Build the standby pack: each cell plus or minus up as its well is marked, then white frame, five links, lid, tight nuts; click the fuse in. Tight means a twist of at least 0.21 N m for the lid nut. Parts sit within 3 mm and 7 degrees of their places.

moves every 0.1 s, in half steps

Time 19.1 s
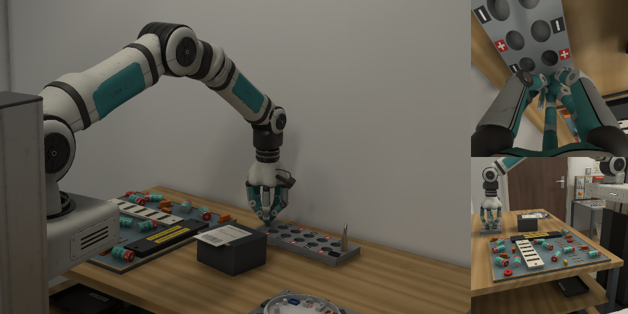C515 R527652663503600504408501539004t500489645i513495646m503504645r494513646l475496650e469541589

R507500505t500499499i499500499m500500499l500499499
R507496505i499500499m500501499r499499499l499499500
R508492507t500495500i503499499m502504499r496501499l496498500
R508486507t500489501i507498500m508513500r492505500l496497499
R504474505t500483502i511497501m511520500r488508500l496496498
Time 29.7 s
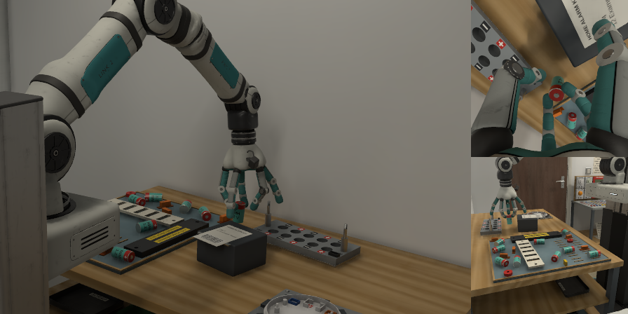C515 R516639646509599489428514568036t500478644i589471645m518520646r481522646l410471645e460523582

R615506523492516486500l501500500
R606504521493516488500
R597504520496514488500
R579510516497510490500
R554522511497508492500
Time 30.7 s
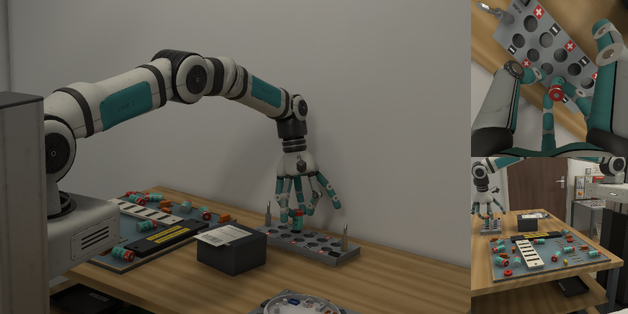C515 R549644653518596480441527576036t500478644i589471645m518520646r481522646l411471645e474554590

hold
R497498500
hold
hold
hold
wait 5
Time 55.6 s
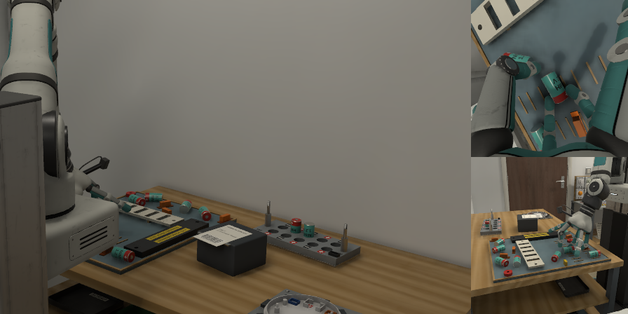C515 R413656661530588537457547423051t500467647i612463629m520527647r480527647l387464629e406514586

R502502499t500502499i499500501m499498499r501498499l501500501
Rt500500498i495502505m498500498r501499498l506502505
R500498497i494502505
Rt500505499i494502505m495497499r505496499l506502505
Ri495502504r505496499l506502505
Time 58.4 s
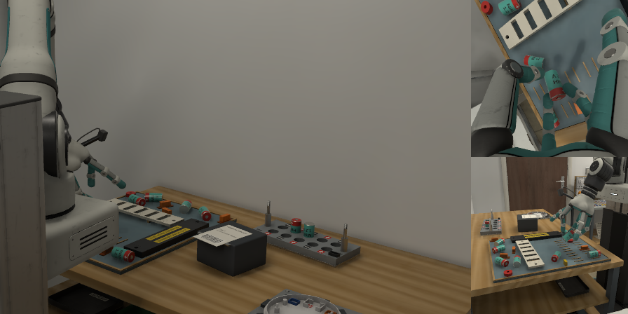C515 R412638662530588537457547423040t500475645i599468640m519522646r481522646l401468640e408504575

Ri503499498l497499498
Rt500499500i503499498l497499498
Rt500499501
Ri502500499l498500499
Rl498500499
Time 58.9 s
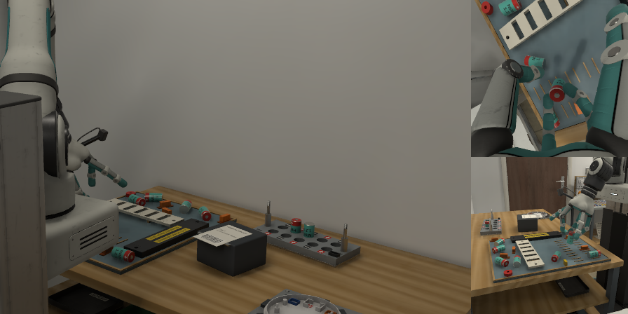C515 R412638662530588537457547423041t500474646i603467637m519523646r481522646l397467638e408504575

Ri501500499r503499500
hold
R509496495t500502499m496498499r504498499l500500499
R539496492496504508500t500504498i497501502m495497498r505496498l502500501
R573496488491510515500i494502504l505501503
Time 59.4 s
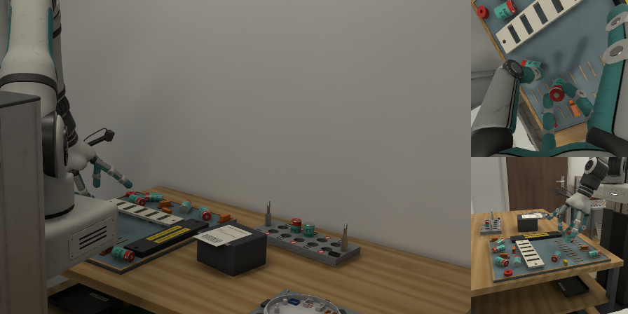C515 R418638661527590534453543423038t500476645i602467638m519522646r481521646l398467637e410504575

R598496486488514517500i493502504m495497498r506497498l507502504
R608498486486516518500i493502504l506502504
R613498485486518518500i494502504r505498498l507502504
R614496486486518518500i495501503l506502504
R614496483486518518500i495502503l506502503
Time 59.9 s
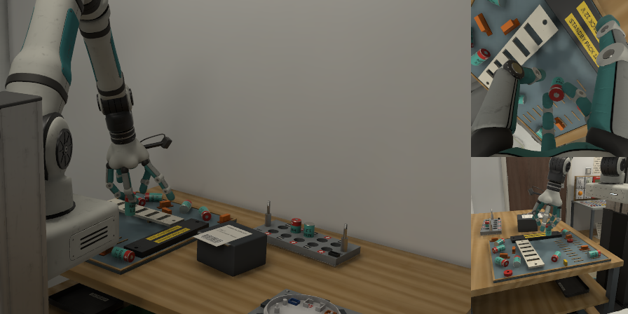C515 R448638658515597519435524428036t500478644i593470644m519521646r481520646l407470643e425504575

R614496483485516517500i496501502
R613498485484516515500
R613498485483518514500l501501501
R613500485487518510500
R613502485491518505500
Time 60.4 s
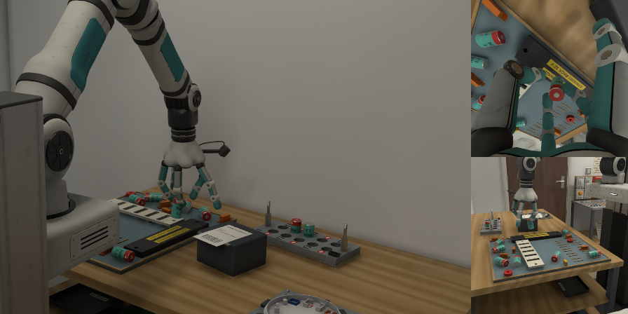C515 R479639653504600504422506438036t500478644i590471645m519521646r481520646l410471645e442510579

R612502483494520499500l501500500
R612504483498520494500
R612506483501518492500
R612508483503518488500
R612508483504518486500
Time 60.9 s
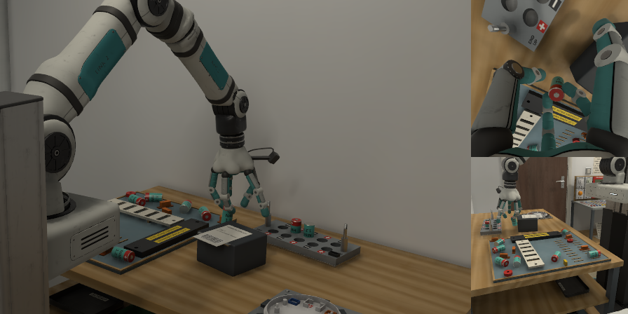C515 R510641649510599502412510453036t500478644i590471645m519521646r481520646l411471645e456517580

R610506484507518487500
R610506484507518487500
R609508483506518485500
R607508484507516487500
R600506485507516487500
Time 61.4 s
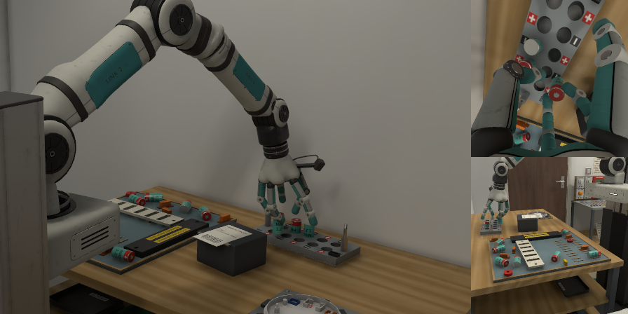C515 R541643645522597506408523469036t500478644i590471645m519521646r481520646l411471645e467526579

R581504487507514489500
R559502491504510492500
R530500496
R506498498
R496498498502500499500
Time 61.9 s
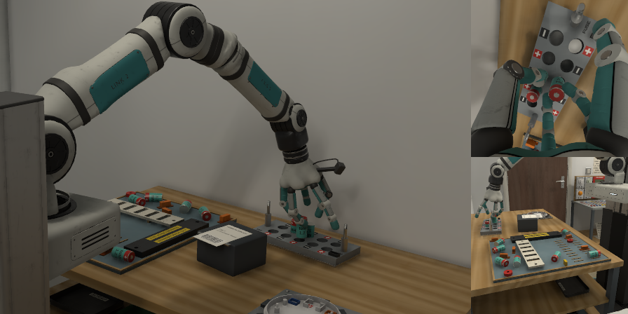C515 R551644644527596506407527475036t500478644i590471645m519521646r481520646l411471645e473531578

hold
R499498498
hold
hold
hold
R496496498
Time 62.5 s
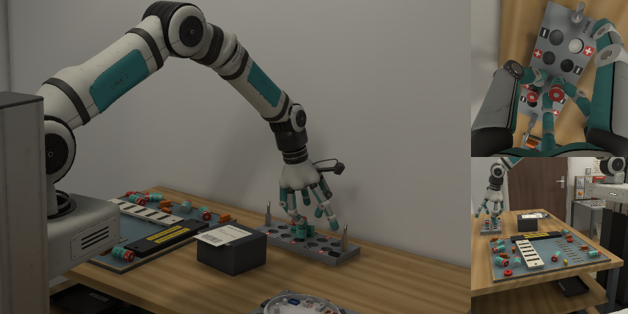C515 R551644644527596507407528475036t500478644i590471645m519521646r481520646l411471645e473530578

hold
hold
hold
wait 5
R500502497498500504500
R500508497498500507500
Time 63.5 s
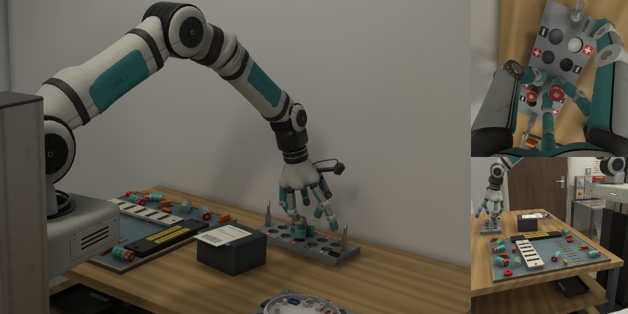C515 R551645644525597506407526475036t500478644i590471645m519521646r481520646l411471645e473531579

R499510498
R497506500
R496504501
R497504500
R499508498
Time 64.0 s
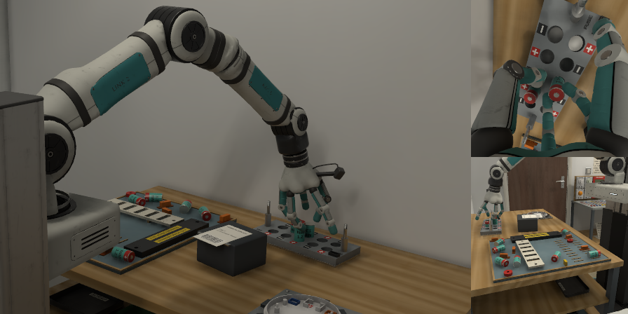C515 R551647644524597506406525475036t500478644i590471645m519521646r481520646l411471645e474533579

R500512497
R500516497
R499514498
R499508498
R499500498
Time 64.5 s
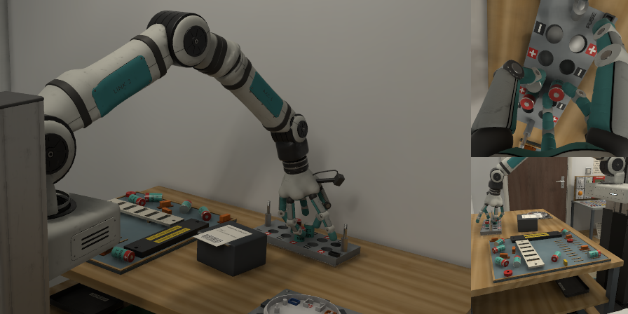C515 R551651644524597506406525475036t500478644i590471645m519521646r481520646l411471645e475535580

hold
hold
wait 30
R499498498
Rt500497500i504499498m496500499r503501499l495498498
Rt500490502i513496492m500506500r499506500l485495492
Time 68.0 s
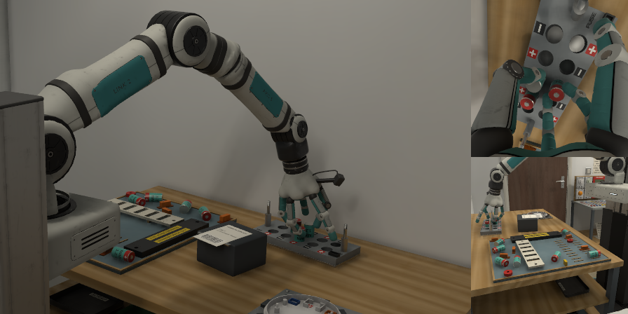C515 R551651644524597506406525475037t500476644i591470644m519521646r481520646l409470644e475535580

Rt500485503i518494489m503510501r496511501l485495491
R499496498t500487502i516495489m504510501r496511501l487496491
R499490498i512496490m504509501r497510501
R494460499498498501500i505498495m502504500r498504500l494498495
R482432499i504499497m501501500r500501500l494498495
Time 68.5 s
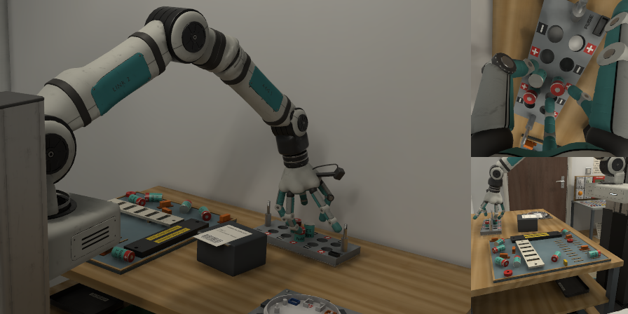C515 R550645644524597505407524474063t500461646i608465634m523532647r477533647l395466636e474533579

R443434502498494504500m500499500r500499500
R404456505496488508500i504499496
R383476506495486509500i503499497l496499497
R378486507493486511500l496499497
R377492506494486512500l496499497
